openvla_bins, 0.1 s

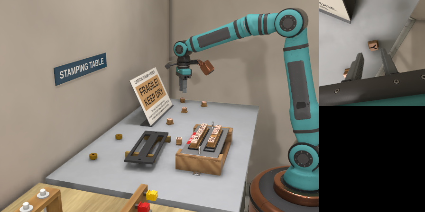R 128 -88 1839, 1 96 29, -28 -27 92, 37. Camera 527, -1 -96 -29

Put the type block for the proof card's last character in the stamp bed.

128 128 128 128 128 128 85
